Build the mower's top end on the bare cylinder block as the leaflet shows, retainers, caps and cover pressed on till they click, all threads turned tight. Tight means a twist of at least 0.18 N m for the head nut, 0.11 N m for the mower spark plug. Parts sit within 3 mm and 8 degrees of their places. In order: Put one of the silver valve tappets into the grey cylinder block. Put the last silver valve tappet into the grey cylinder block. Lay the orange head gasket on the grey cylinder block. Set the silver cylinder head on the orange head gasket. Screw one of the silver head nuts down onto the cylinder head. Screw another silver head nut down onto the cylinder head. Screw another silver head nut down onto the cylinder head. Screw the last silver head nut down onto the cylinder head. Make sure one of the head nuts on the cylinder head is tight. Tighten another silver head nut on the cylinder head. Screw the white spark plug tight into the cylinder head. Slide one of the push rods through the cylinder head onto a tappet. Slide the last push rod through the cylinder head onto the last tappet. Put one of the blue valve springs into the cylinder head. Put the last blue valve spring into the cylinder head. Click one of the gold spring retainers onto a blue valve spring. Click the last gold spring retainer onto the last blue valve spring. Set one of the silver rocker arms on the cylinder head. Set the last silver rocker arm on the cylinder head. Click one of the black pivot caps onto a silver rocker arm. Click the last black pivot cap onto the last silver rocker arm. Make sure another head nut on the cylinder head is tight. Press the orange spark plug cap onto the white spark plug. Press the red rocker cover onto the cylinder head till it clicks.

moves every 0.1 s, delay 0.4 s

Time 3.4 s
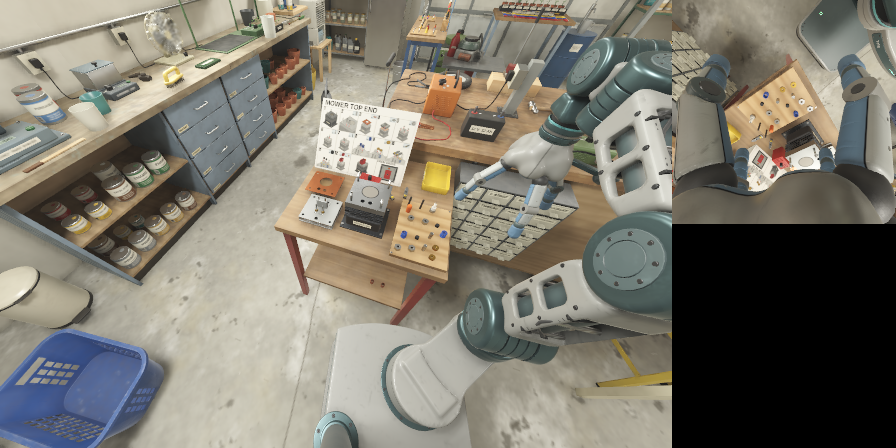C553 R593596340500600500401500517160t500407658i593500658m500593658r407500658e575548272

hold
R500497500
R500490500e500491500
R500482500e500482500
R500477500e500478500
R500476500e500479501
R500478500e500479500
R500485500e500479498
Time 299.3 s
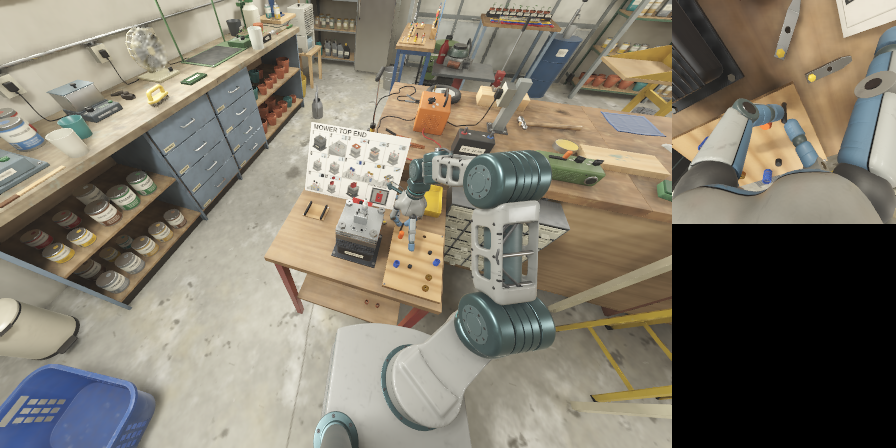C553 R562675383500600500600500502007t500488658i624500638m500514657r376500638e569568324

Ri493500506r507500506
Ri493500506r507500505
Ri493500505r507500505
Ri493500505r507500505
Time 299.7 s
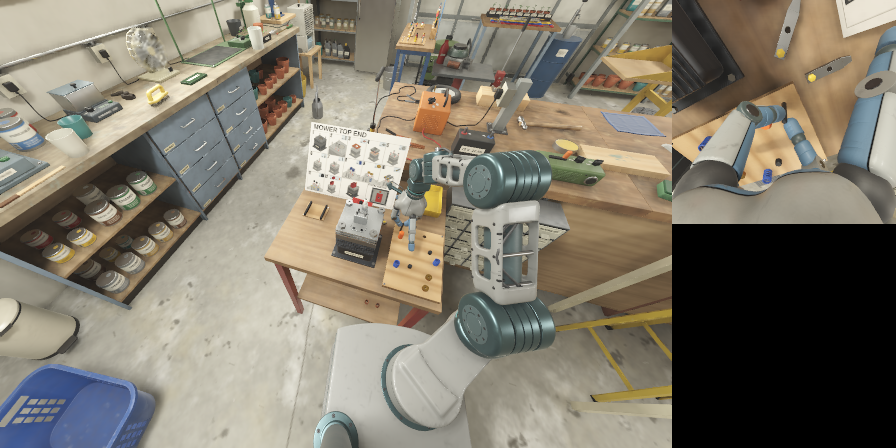C553 R562675383500600500600500501004t500490658i624500639m500512658r376500638e569568324

Ri493500505r507500505
Ri493500505r507500505
R500498500i493500505r507500505
R500489500500499500500i495500503r507500504
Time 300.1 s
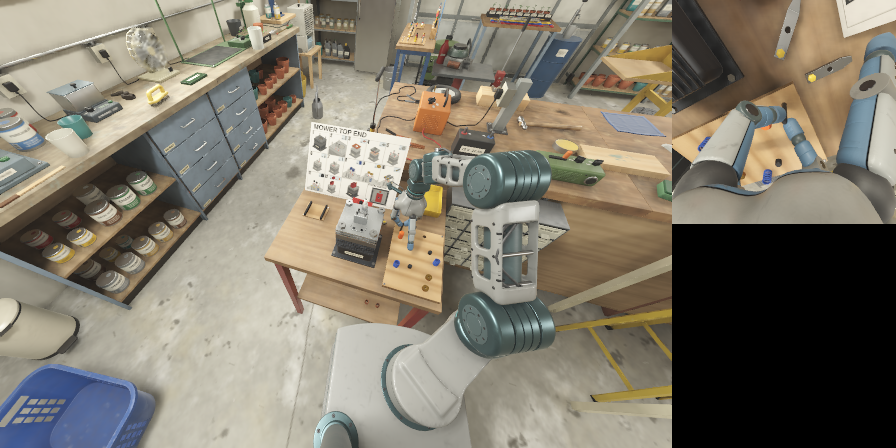C553 R562675383500600500600500502003t500490657i616500645m500512657r385500645e569568324

R500477500500496500500i499500500
R499464499500482500500
R498454499500466500500i499500501r504500502
R495450498499456500500i495500502r504500502
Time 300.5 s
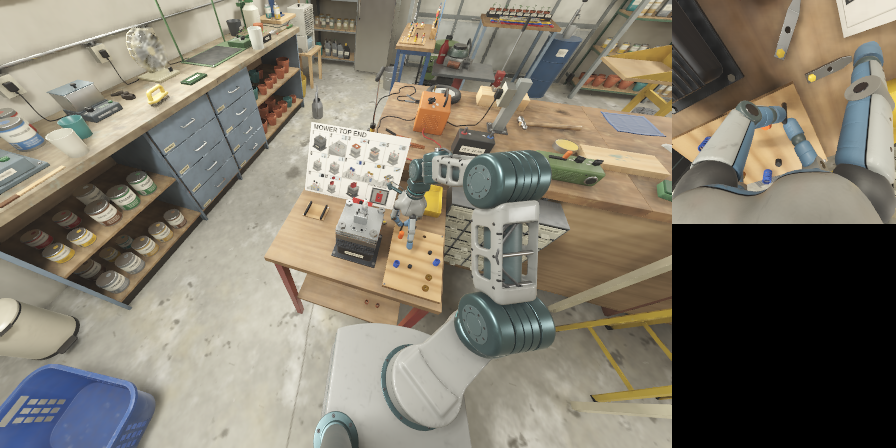C553 R562675383500600500600500502003t500490657i607500651m500512657r393500651e569567324

R492451496499452500500i496500502r504500502
R489454495500450500500i499500500r503500501e500492483
R486457493500450500500i497500501
R483459491499450499500
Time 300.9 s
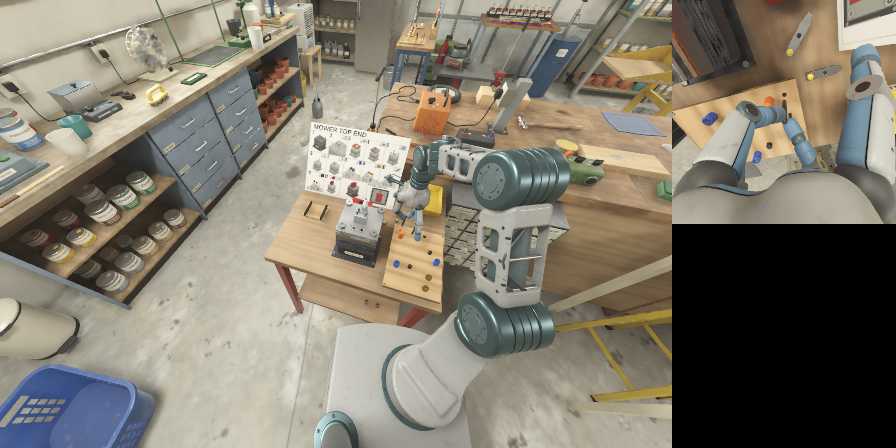C553 R561660382500600501596500528003t500490657i606500652m500512657r398500654e570562318

R479461491499450499500i496500502
R474462489499450500500
R472462486499451500500
R465463483500453500500
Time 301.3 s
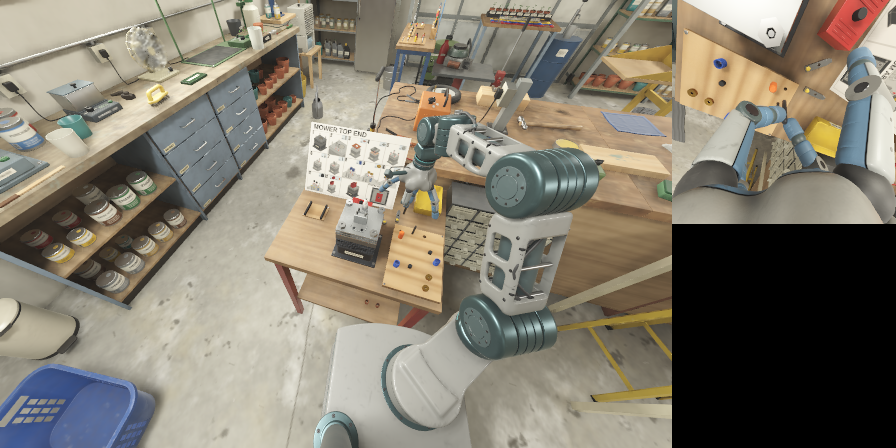C553 R557640380500600501553500585003t500490657i602500654m500512657r402500656e569557311

R458464480500458500500
R452469477499474500500
R447478475
R446498475
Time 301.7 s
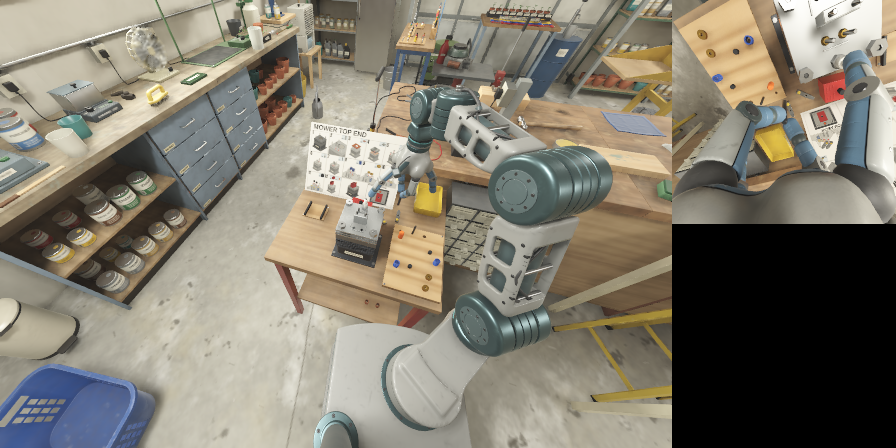C553 R547623375500600500482500598003t500490657i598500656m500512657r403500656e566554306

R450518476500500500500
R465535483
R482544491
R494539496e499508503
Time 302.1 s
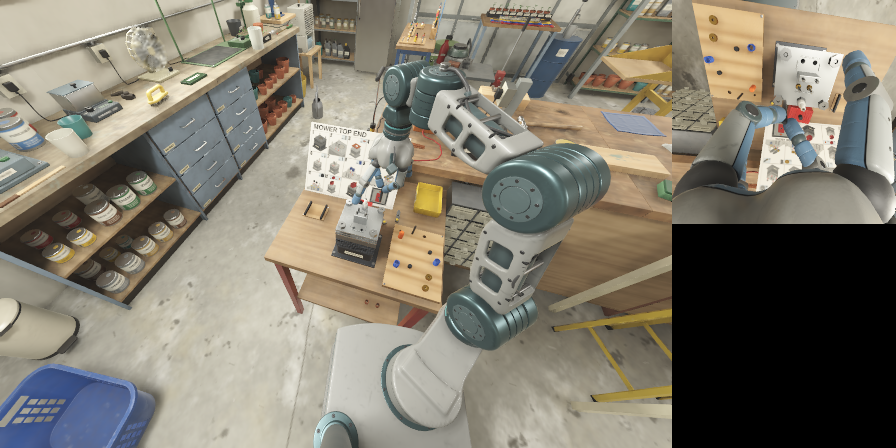C553 R527610366500600500445500583003t500490657i598500656m500512657r403500656e560551302

R499527499e500507503
R501513500
R500504501
hold
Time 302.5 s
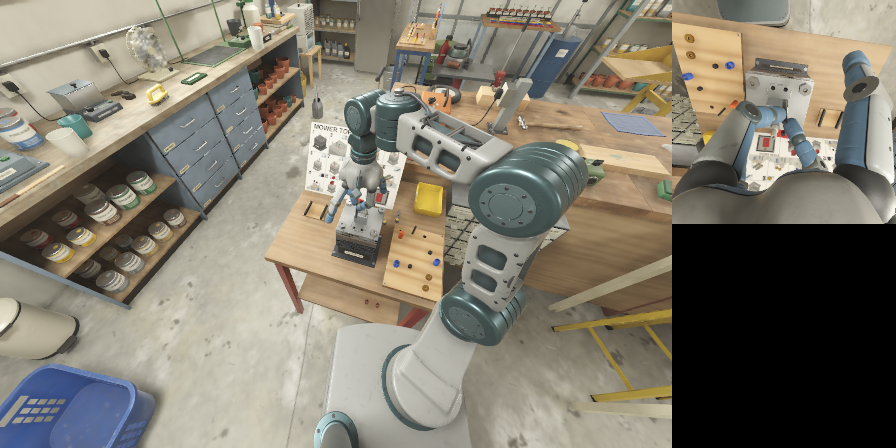C553 R511623358501600500444500583003t500490657i598500656m500512657r403500656e555551302

hold
R500500500
R500502500
R501504499
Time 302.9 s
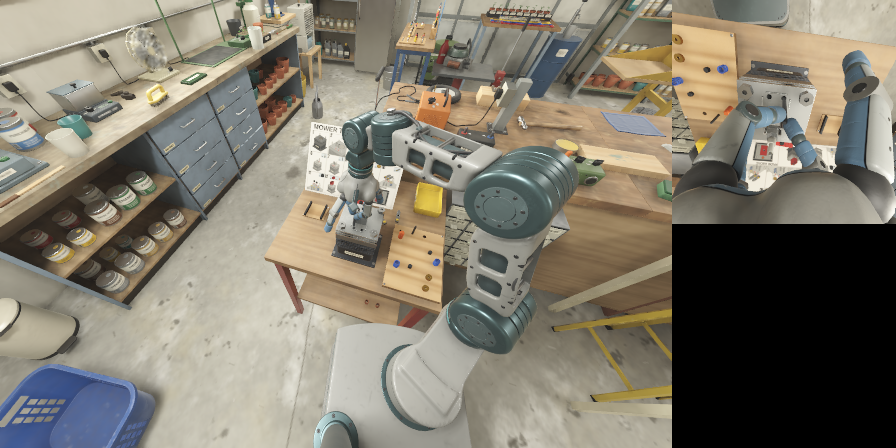C553 R511630358500600500444500583003t500490657i598500656m500512657r403500656e555553302

R501505499
R500505500
R500505500
R500505500
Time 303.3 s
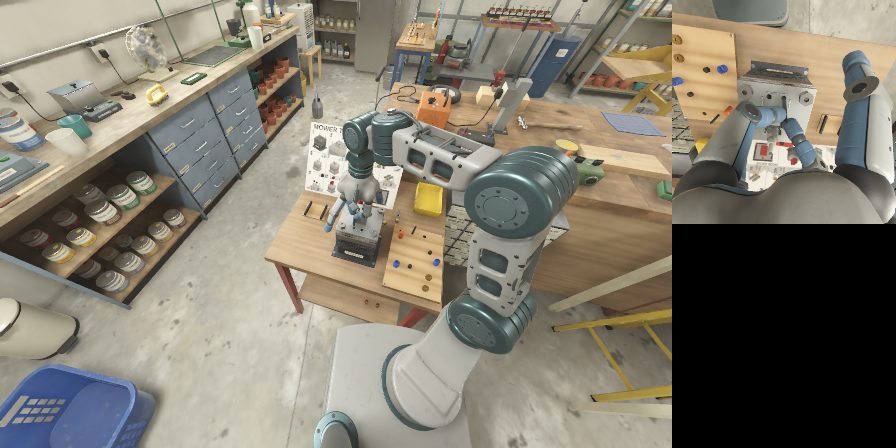C553 R511630358500600500445500583003t500490657i598500656m500512657r403500656e555553302

R501505500
R500505500
R500505500
R500505500
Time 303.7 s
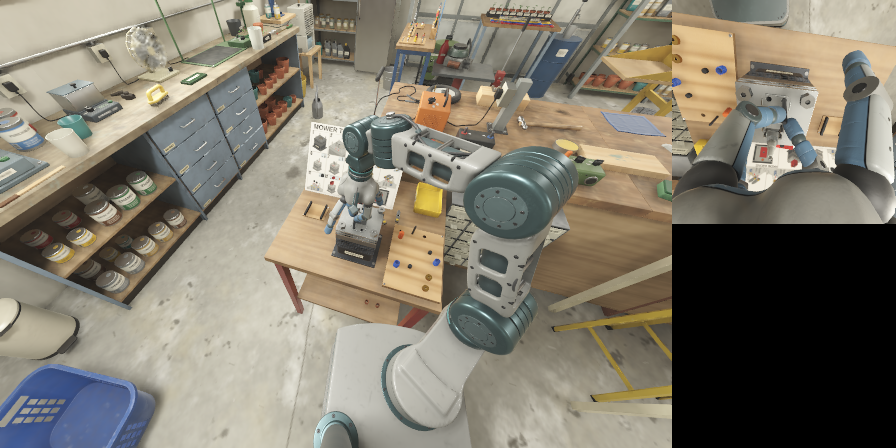C553 R511633358500600500444500583003t500490657i598500656m500512657r403500656e555553302

R500505500
R500505500
R500505500
R500505500
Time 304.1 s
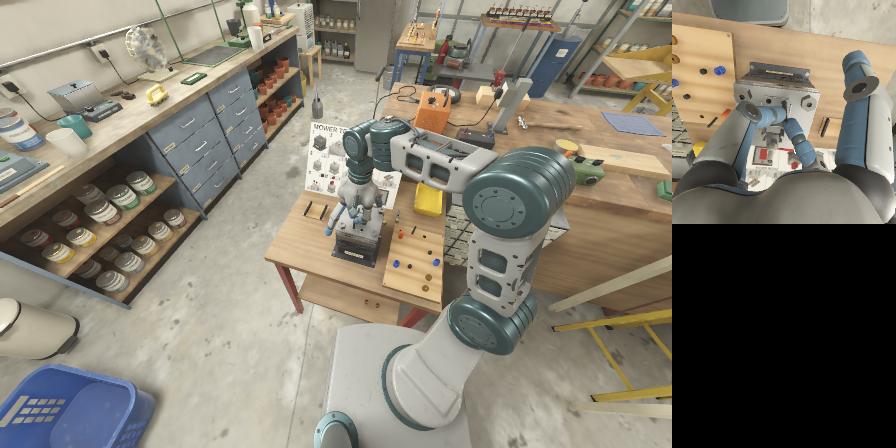C553 R511635358500600500445500583003t500490657i598500656m500512657r403500656e555554303

R500505500
R500505500
hold
hold
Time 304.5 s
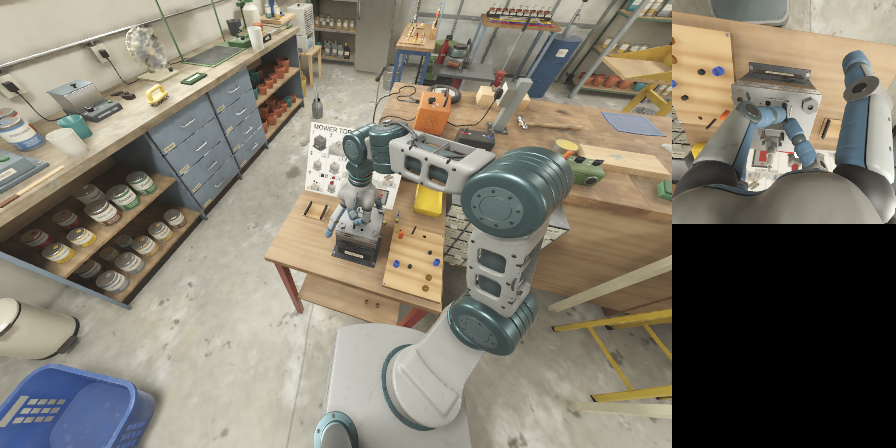C553 R511637358500600500445500583003t500490657i598500656m500512657r403500656e554554303

Rt500505498m500490495
Rt500502499m500497498
Rt500499500m500501500
Rt500497500m500503500
Rt500495500m500505500
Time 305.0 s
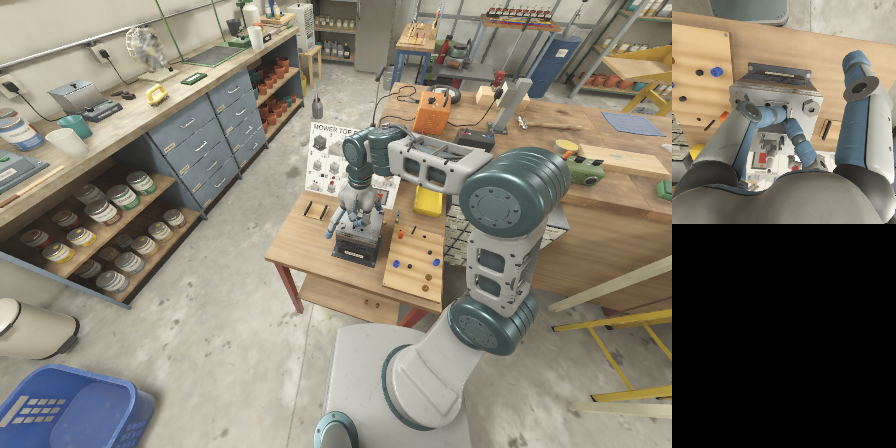C553 R511639358500600500445500583003t500490657i598500656m500512657r403500656e554554303

Rt500491500i513500493m500507500r487500493
Rt500494500i517500490m500504500r485500492
Ri520500487r481500489
Ri515500489r484500489
Ri510500492r489500491
Ri506500495r493500494
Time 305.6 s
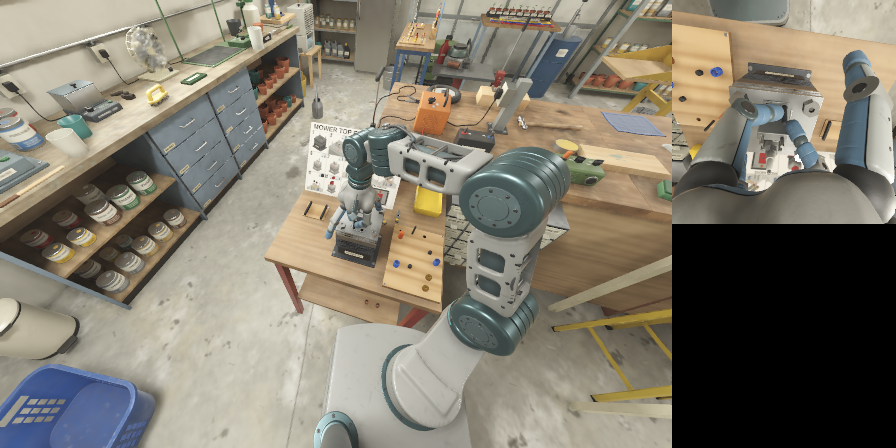C553 R511639358500600500445500583014t500484657i600500655m500517657r400500655e554554303

Rr496500496
Ri502500498
hold
hold
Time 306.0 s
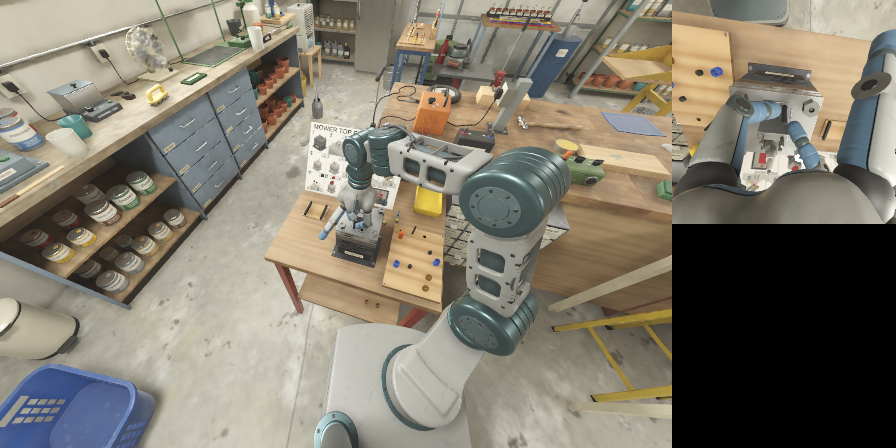C553 R511639358500600500445500583019t500481657i621500641m500519657r380500642e554554303

hold
R500490500
R501479500
R507468502500499500500
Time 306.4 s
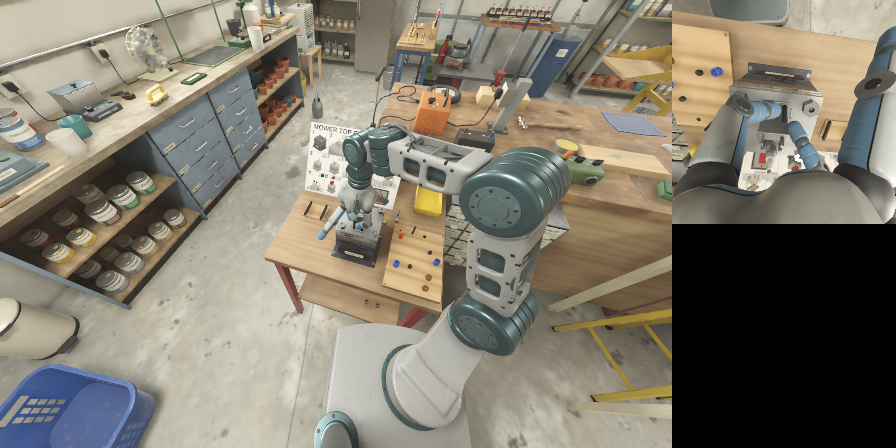C553 R511639358500600500445500583019t500481657i624500639m500519657r376500638e554554303

R517465505500498499500t500499500
R534477512499497499500
R548496517499496500500
R555513519500495500500
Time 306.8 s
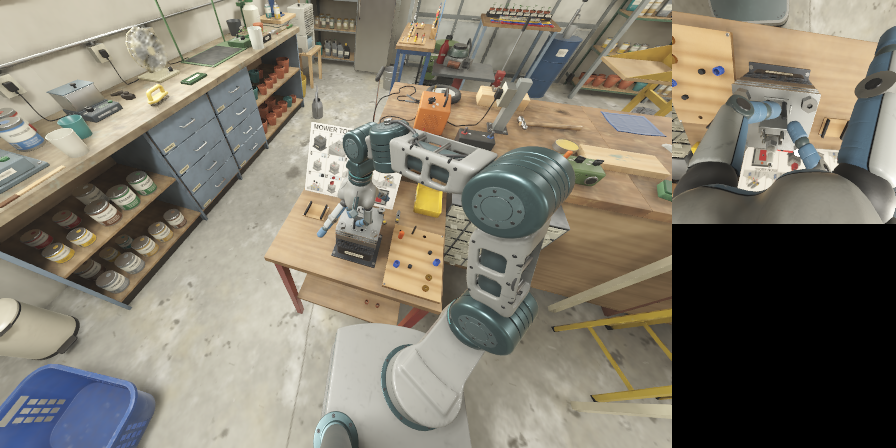C553 R511635358500600500444499583019t500481657i624500638m500519657r376500638e555554303

R554523518500495500500m500501500
R550528517500495500500
R549531517500495500500
R549534516501496499500
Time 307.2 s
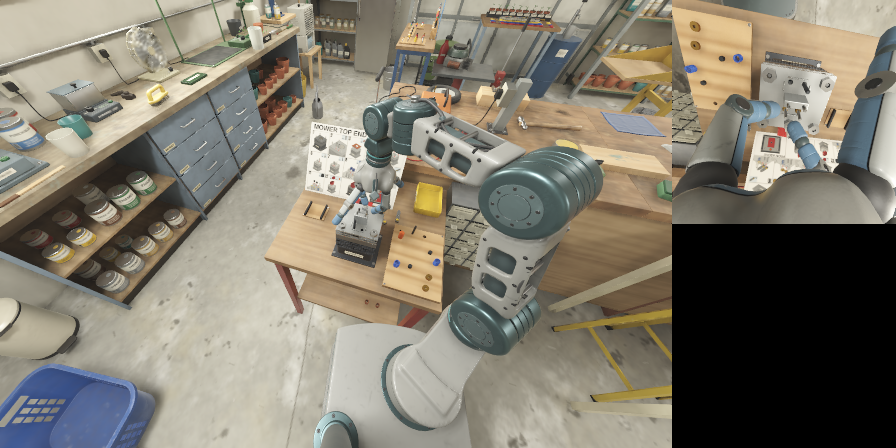C553 R524625362500600500441500581020t500480657i624500638m500519657r376500638e561552301

R547536515501496499500t500499500
R545537515501495500500
R543538515501496500500e515516518
R536538512500497499500e513519517
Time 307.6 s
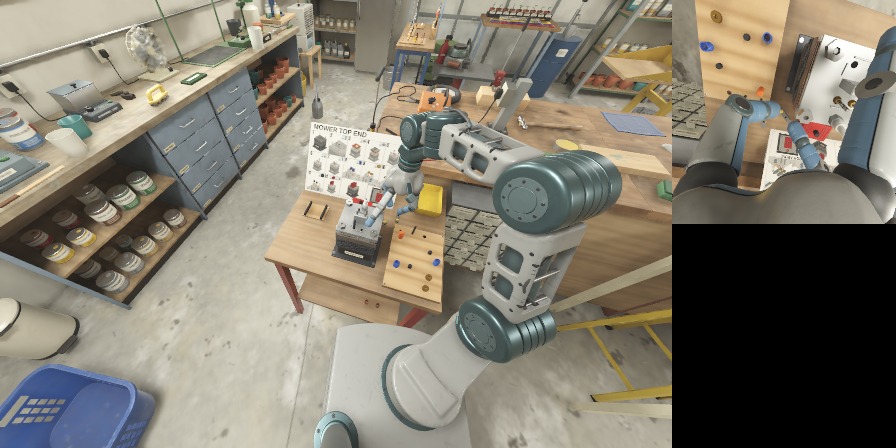C553 R546637370499600499435500576021t500480657i624500638m500520657r376500638e567554303

R526536509500497499500m500501500
R513529505
R504521502
R500511500501500500500
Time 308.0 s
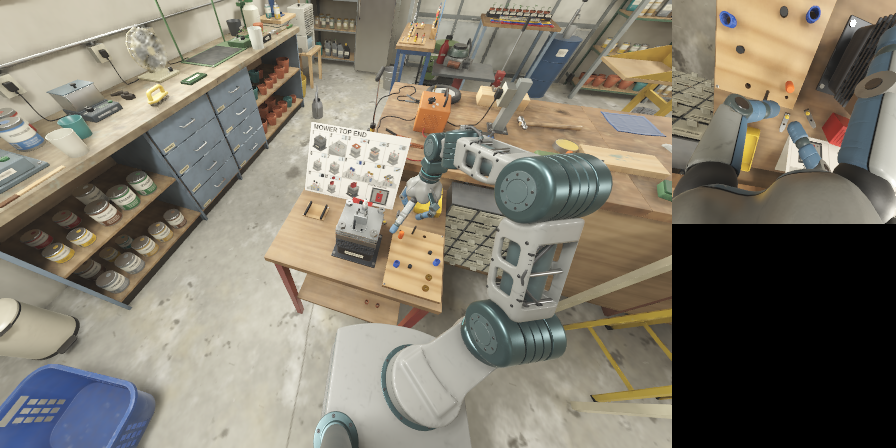C553 R566653376499600500430500571022t500479657i624500638m500520657r376500638e573560310

R499504500
hold
hold
R500506500t500501500m500499500
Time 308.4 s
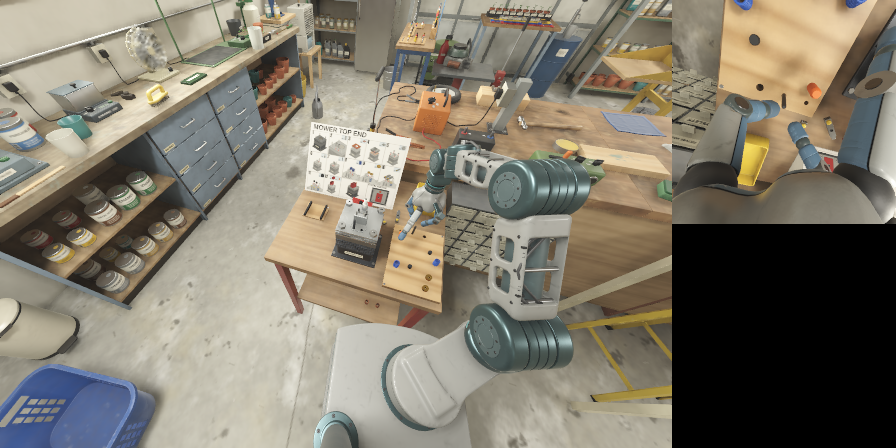C553 R573666379500600499428501569022t500479657i624500638m500521657r376500638e576565316

R500512500t500504499i499500501m500495498r502500502
R500516500t500503500i500500499m500497500r499500500
R500516499t500502499i499500500m500496499r501500501
R500512500t500501501i501500499m500499501r499500499
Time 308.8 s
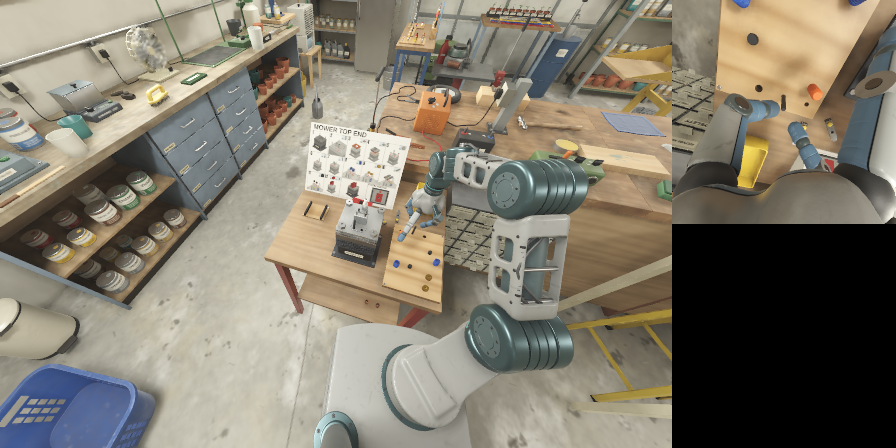C553 R573667379500600500428500569023t500479657i624500638m500521657r376500638e576566316

R500508500t500502499i500500501m500497499r501500501
Rt500499501i501500500m500501501r499500499
Rt500500501m500501500
Rt500500501m500501501
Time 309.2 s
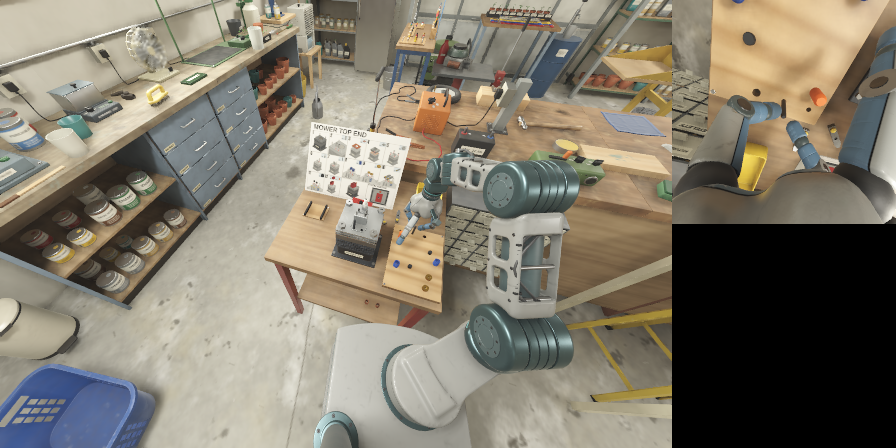C553 R573673379500600500428500569016t500482657i623500639m500517657r376500638e576568319

Rt500505500m500496501
R500500500t500506499
Rt500506500m500495500
Rt500505500m500494500
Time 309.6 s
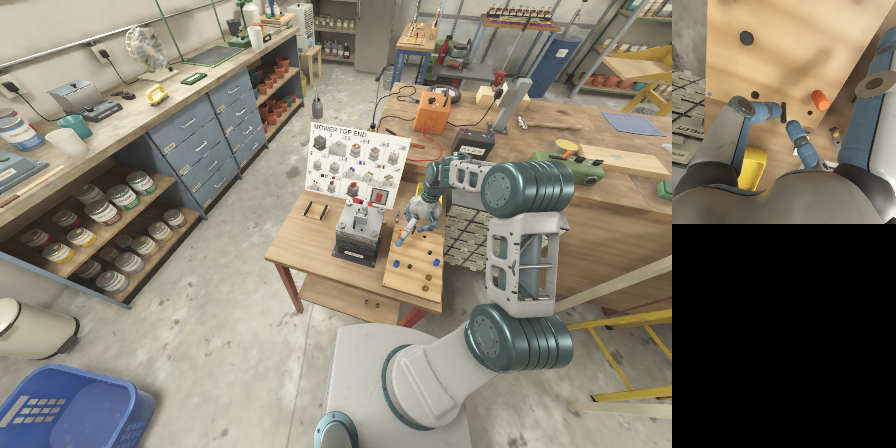C553 R573675379500600500428500569015t500483658i624500638m500517657r376500638e576569320

Rt500501500m500498499
Rt500503497i499500501m500493496r502500502
Rt500506495i496500504m500489493r506500505
Rt500508495i493500506m500487492r507500506
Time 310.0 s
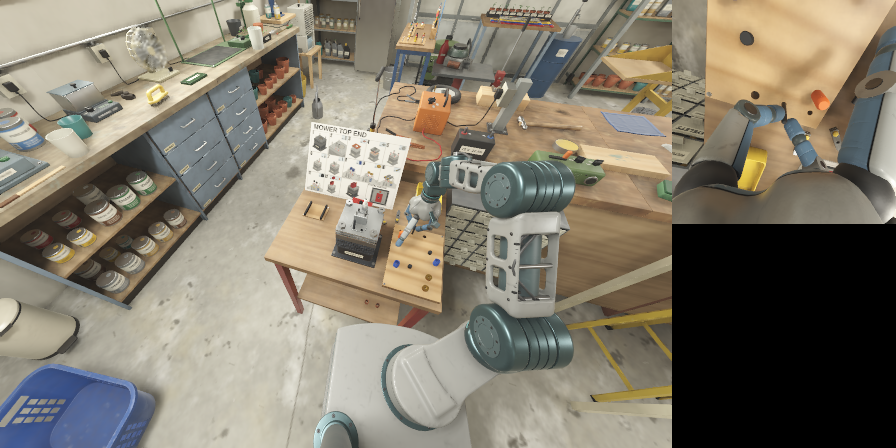C553 R573675379500600500428500569006t500489658i624500638m500513658r376500638e576569319

Ri493500506m500489494r507500505
Ri493500506r507500505
Ri493500505r507500505
Ri493500505r507500505
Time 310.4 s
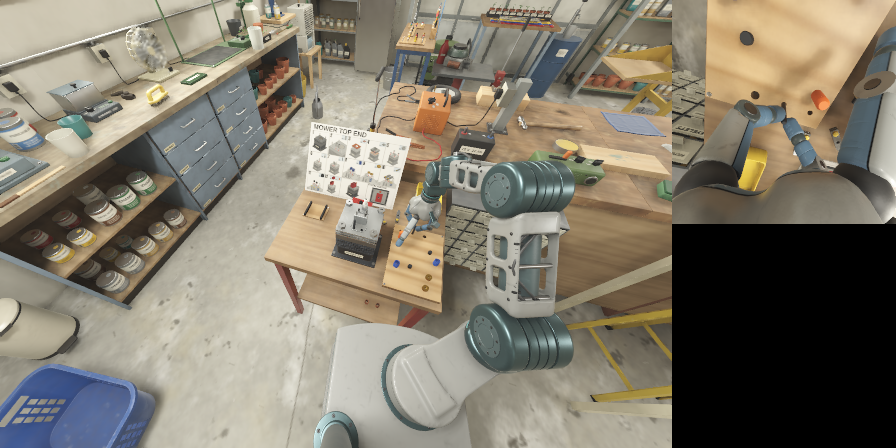C553 R573675379500600500428500569003t500489657i622500640m500511657r379500641e576569319

Ri494500504r507500505
R500494500i493500505r507500504
R500483500i494500504r507500504
R492471497500495500500r508500504
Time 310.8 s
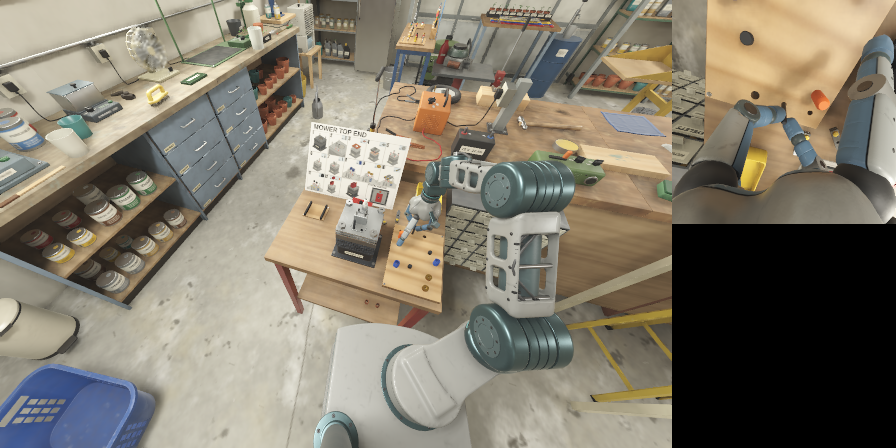C553 R573675379500600500428500569003t500489657i613500647m500511657r387500647e576569319

R479462491500488500500i500500499
R466456486500482500500i500500499r506500503
R460453484500478500500i499500501
R458452483499475500500i494500503
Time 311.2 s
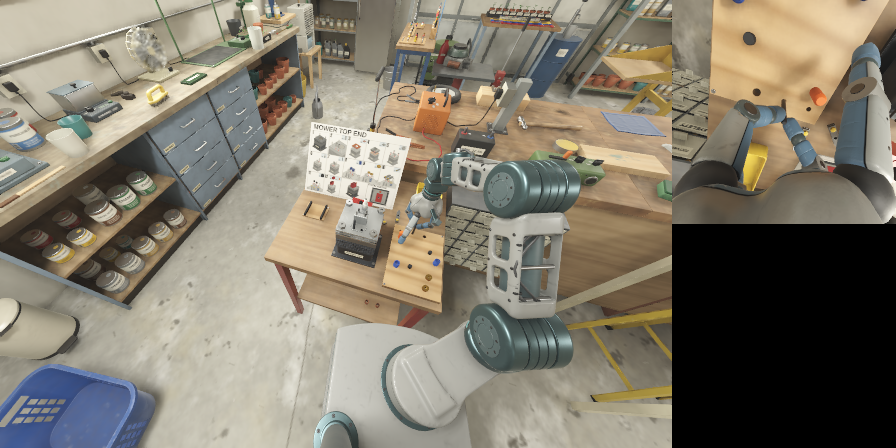C553 R573670379500600500427500569003t500489657i606500652m500511657r395500652e576567318

R456452482499473500500
R454453481499472500500i499500500
R453455481499471500500i498500501
R452458480499472500500i497500501
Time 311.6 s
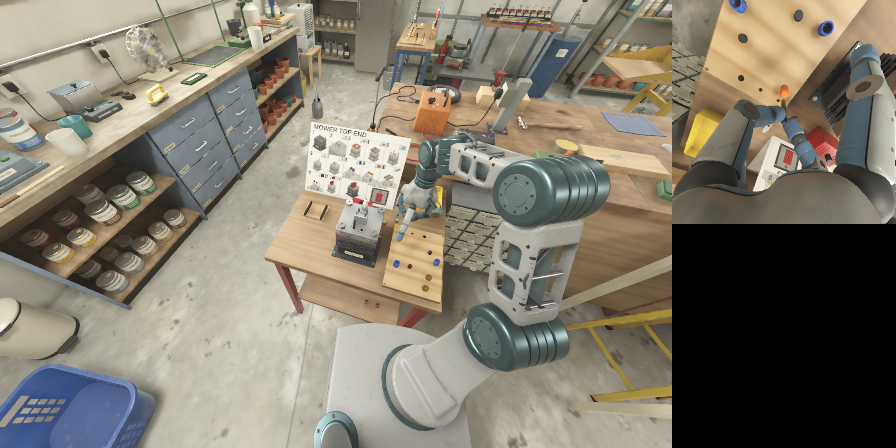C553 R558651373500600501411499546003t500489657i605500652m500511657r402500655e572559309

R449461480500473500500
R450475480500475500500
R455497482499479500500
R469514487499485500500
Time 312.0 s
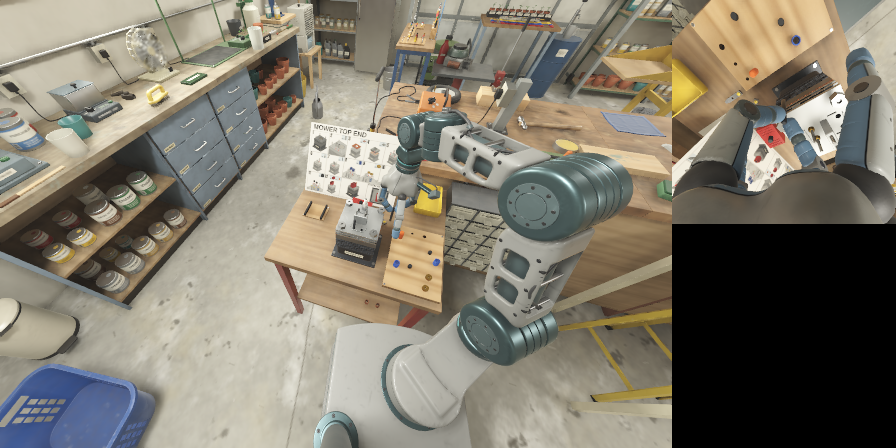C553 R539631365500600500400500506003t500489657i601500654m500511657r402500655e567553300

R485521494499491500500
R496518498500496501500
hold
R501502500
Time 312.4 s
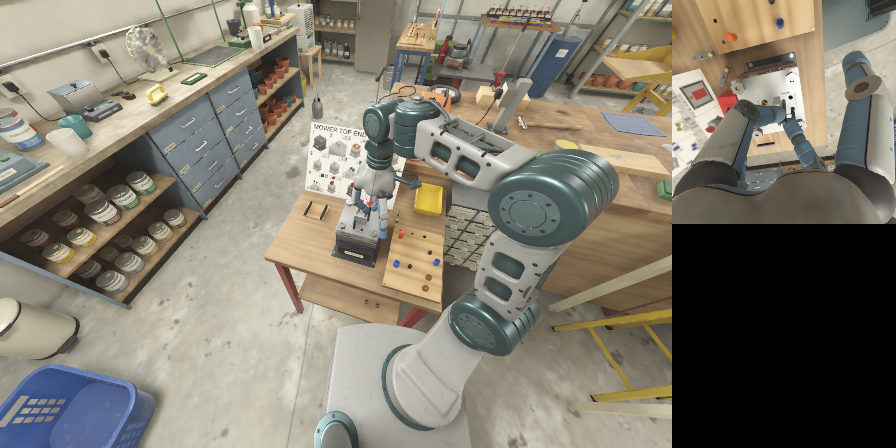C553 R519624357500600500404500472003t500489657i597500656m500511657r402500655e561551298

R501500500500500500500
hold
hold
hold
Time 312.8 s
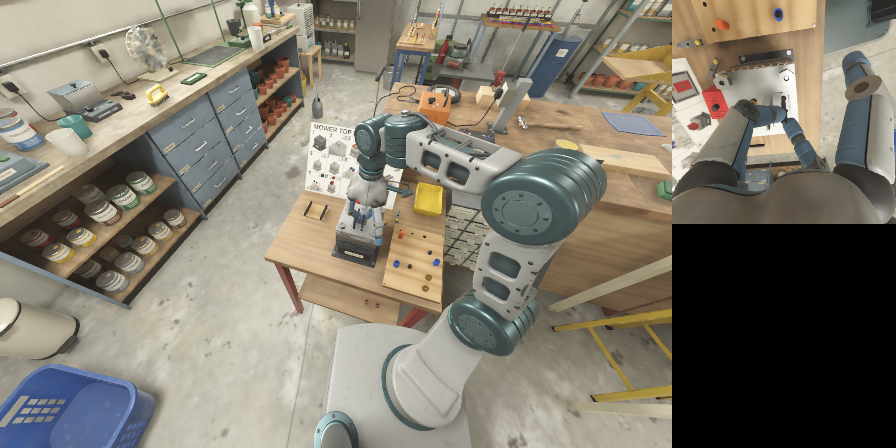C553 R517630356500600500406500467003t500489657i597500656m500511657r402500655e559552299

hold
R500502500500500501500
R500504500
R500505500499500501500
R500505500e501505502
R500505501
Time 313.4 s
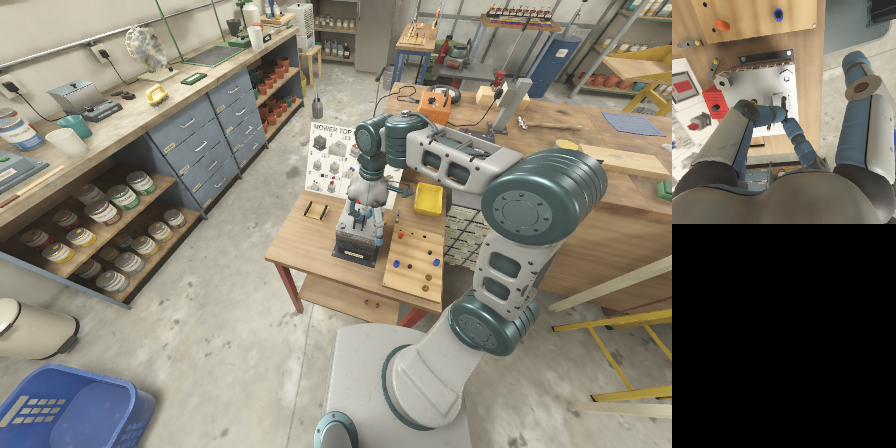C553 R517630356500600500406500466003t500489657i597500656m500511657r402500655e559552299

R501505500
R500505500
R500506500
R500505500
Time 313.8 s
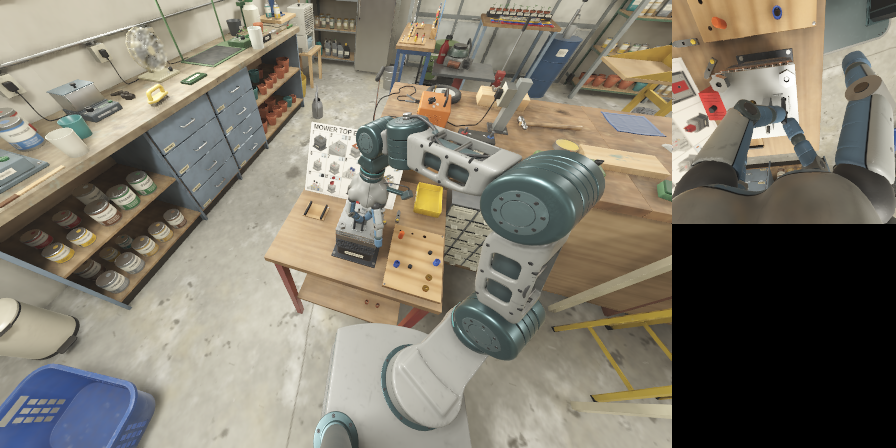C553 R517632356499600499406499467003t500489657i597500656m500511657r402500655e559552299

R500505500
R500505500
R500505500
R500505500
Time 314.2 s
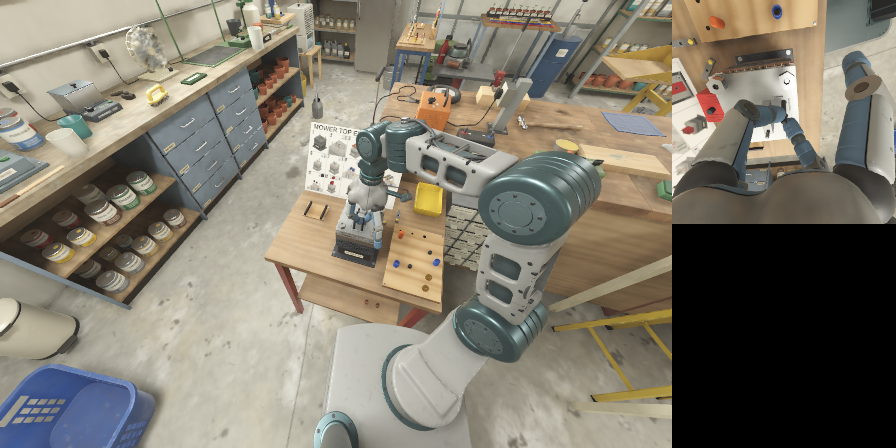C553 R517635356499600499406498467003t500489657i597500656m500511657r402500655e559553300

R500505499
R500505499
R500505500
hold
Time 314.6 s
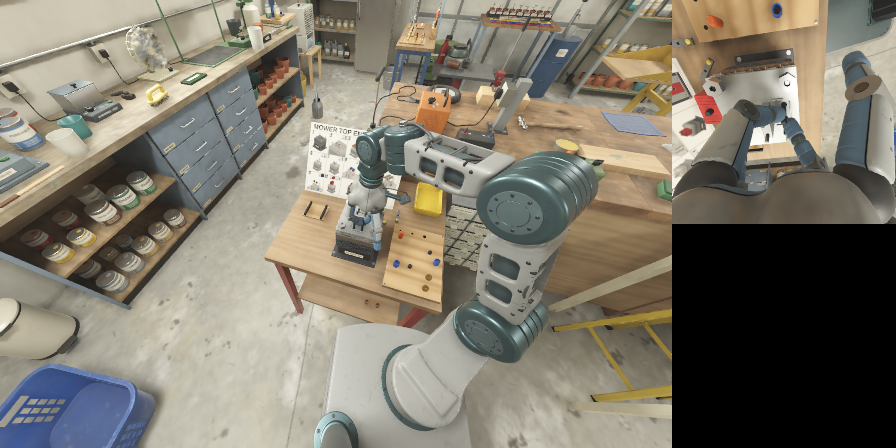C553 R517637356499600499406498467003t500489657i597500656m500511657r402500655e559553300

R500501500
hold
hold
Rt500505497m500492496
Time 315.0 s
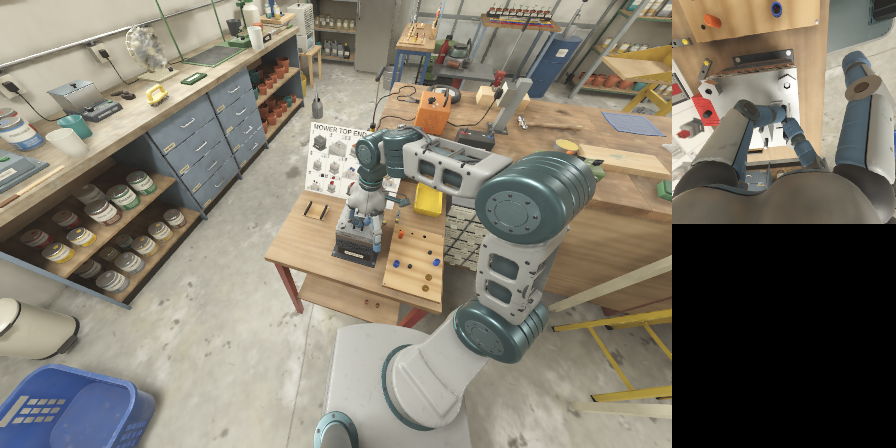C553 R517639356498600499406498466003t500489656i597500656m500511657r402500655e559554300

Rt500501499m500498499
Rt500499500m500501500
Rt500497500m500504500
Rt500495500i502500499m500505500r498500499
Rt500493501i513500493m500506500r488500493
Rt500495501i518500489r482500489
Rr484500490
Ri513500491m500501500r489500493
Ri508500494r490500492
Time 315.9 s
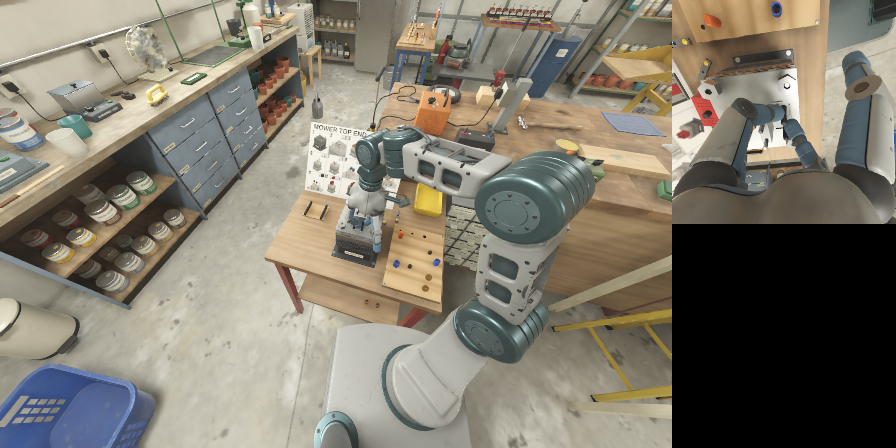C553 R517639356499600499406498466010t500486656i598500655m500515657r402500655e559554300

Ri507500495r492500494
Ri505500495r494500495
hold
hold
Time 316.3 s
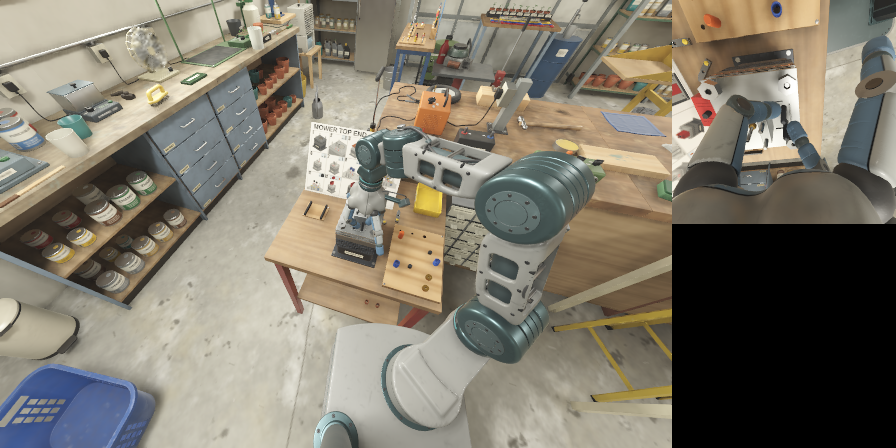C553 R517639356499600499406498467019t500481657i615500645m500519657r384500645e559554300

hold
R500489500t500499500m500501500
R503477499t500498500m500502500
R514466495501501500500t500498500
